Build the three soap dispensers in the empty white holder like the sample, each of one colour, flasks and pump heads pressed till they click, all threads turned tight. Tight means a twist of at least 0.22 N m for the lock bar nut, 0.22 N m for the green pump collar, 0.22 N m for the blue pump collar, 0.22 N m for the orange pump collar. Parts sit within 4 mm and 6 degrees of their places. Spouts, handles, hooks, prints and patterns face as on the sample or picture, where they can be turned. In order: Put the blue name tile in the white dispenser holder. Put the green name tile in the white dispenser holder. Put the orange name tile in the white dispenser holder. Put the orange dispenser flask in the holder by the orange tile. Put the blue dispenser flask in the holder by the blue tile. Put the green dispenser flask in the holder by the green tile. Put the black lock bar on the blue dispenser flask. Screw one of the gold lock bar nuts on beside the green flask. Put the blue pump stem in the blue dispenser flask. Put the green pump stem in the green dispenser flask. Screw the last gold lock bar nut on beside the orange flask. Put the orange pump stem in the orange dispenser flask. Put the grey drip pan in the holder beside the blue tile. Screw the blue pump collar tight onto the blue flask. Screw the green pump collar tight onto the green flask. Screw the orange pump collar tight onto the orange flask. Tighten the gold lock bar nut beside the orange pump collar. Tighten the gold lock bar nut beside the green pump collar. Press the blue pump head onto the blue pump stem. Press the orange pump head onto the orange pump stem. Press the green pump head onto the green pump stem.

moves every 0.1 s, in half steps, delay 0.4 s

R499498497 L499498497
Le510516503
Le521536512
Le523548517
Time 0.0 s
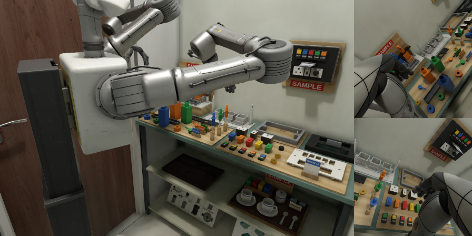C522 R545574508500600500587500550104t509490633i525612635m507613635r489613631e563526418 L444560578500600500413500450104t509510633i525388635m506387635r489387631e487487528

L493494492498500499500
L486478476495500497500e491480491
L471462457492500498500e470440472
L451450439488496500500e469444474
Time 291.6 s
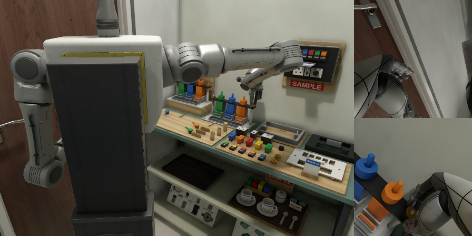C522 R610615582501600500548500588022t515531634i526568635m507569635r489544571e600531476 L367541471468410470594465506104t509510633i525388635m506387635r489387631e377629435

R502496501498576499500t504538481i494478491m505483492r500500497
R497496501500576500500t503533485i500478492m503486493r500501497
R494496503500570500500t501525491i503483495m499491496r500500498
R494496506500546500500t500509498i499495499m501499500r500500501e480520544
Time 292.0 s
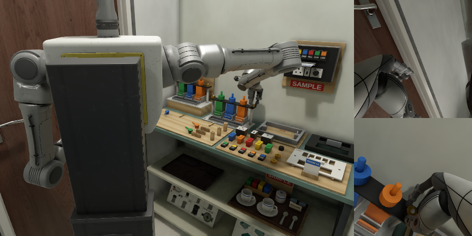C522 R609615581500600501567500575013t516536632i528566635m500565633r489544567e599533478 L367541470468410470593465506104t509510633i525388635m506387635r489387631e377629435

Rt500499500i495501500m501505502
R495494509500498500500
R494496506500484500500t500501499i498502500m501504501
R495496502500450500500t500501499m500501500
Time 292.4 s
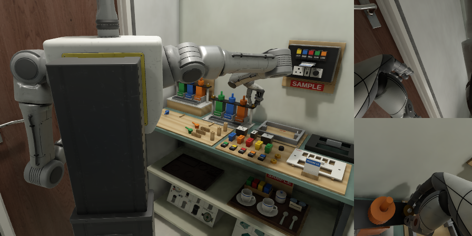C522 R610615580500600500597500525015t516534633i524569636m506561632r489544564e595541488 L367540470468410470594465506104t509510633i525388635m506387635r489387631e377629435

R495496497500416500500t500499499i498503499m500502499
R498496495502400501500t499495500i500505500m500504500r500500502
R498496495502404501500t500498501i506498500m500501500r500499506
R497496496502436501500t500498501i506497500m500502501
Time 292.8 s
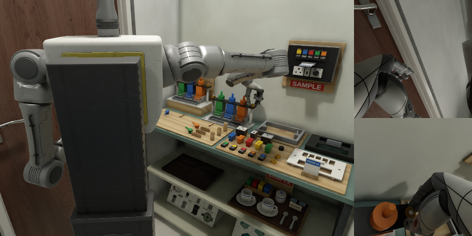C522 R610615582500600500596500527022t515530634i520571636m507567635r489544565e595540488 L367541471468410470594465506104t509510633i525388635m506387635r489387631e377629434

R498498499502470501500t500499501i504495500
R498500499502488501500t500501500
R499498497t502522494i499490497m500490496r500501499
R500496496500504500500t500502500i500498500m500499500r500501500
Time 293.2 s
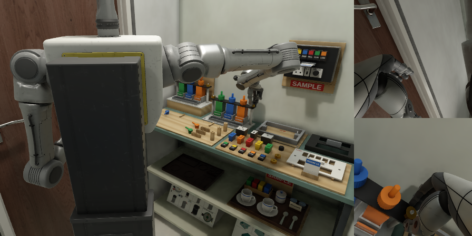C522 R609615582501600499559500580029t515527633i521574636m506572635r489544568e599533478 L367540470468410470594465506104t509510633i525388635m506387635r489387631e377629434

R499496497500512500500i501500500m500497501
R498496499500534500500t501516495i499491497m500493497r500500499e496508516
R496496498500558500500t504538483i497480492m499482491r500500497
R496496498500572500500t507551471i495473488m499476486
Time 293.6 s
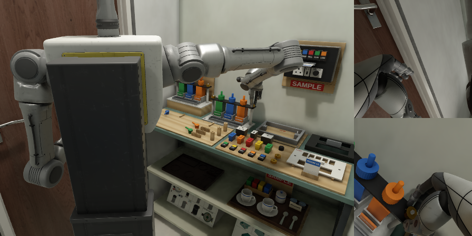C522 R610615582500600500547500588020t516532633i525568635m507569634r489544571e600532476 L367541471468410470594465506104t509510633i525388635m506387635r489387631e377629434

R498496499501570498500t506547473m499478488r500500497
R498494499501544498500t506547474m500477489r500500497
Rt506544476i494476490m502481491r500500497
R499496502500504500500t504539480i493479491m501483492r500500497
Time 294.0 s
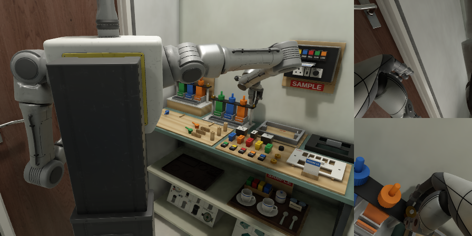C522 R610615582500600500567500574018t516533633i526567635m506568634r489544570e599533478 L367541471468410470594465506104t509510633i525388635m506387635r489387631e377629435

R496496503t503533486i492483494m499487494r500501497
R496496503500506500500t502526490i491488496m500491496r500501497
R496496503500532500500t501518494i495489496m501494497r500501497
R496496503500554500500t500511497i497493498m501497499
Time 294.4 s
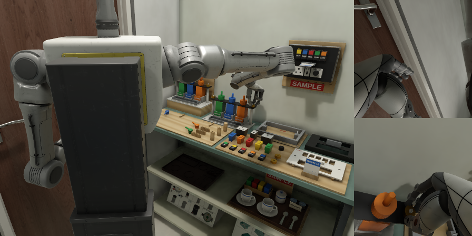C522 R610615581500600500587499548015t516535633i531565635m507566634r489544566e597537483 L367540471468410470594465506104t509510633i525388635m506387635r489387631e377629435

R497496501500542500500t500504499i499498499m500498499r500500501
R498496499t500501500i501500500m499498499
R497496496500498500500t500501499i501501500m499499499
R499496497500484500500t500501499i501501500
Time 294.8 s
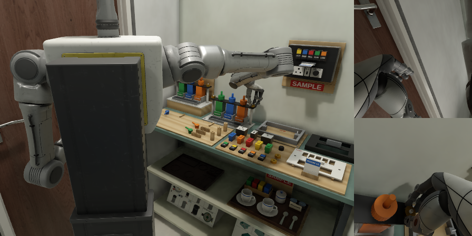C522 R610615581500600500592499539017t516533633i528567635m506567634r489545562e596539485 L367540470468410470594465506104t509510633i525388635m506387635r489387631e377629435

R499496497500450500500t500500499i500502500m500500499e516476467
R497496496500424500500t500498500i500503500m500502500
R498496495500444500500t499495500i499506500m501506500r500499503
R497496496502478501500t499495501m501507501r500499505
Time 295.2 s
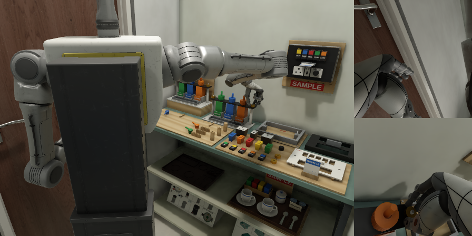C522 R610615582500600500597500523020t516532634i528567635m505568635r489545563e594541489 L367541471468410470594465506104t509510633i525388635m506387635r489387631e377629435

Rt499497501i498503500m501505501r500499506
Rt500500501m501501501r500499505
R499496497m501499500
R500496496500496500500r500500502
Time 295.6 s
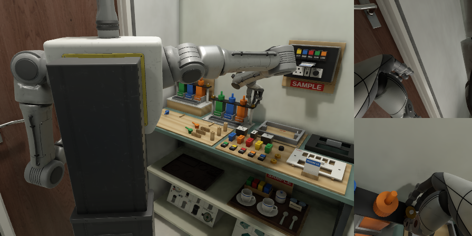C522 R610615582501600500580500560028t515528633i528572635m506572634r489544565e598536481 L367540470468410469594465506104t509510633i525388635m506387635r489387631e377629435

R499496497500494500500t500502500i499498500m500499500
R498498499t501505500i499495500m500496500
R498500499500498500500t501505500m500496500
Rt501505500i500495500m500495500
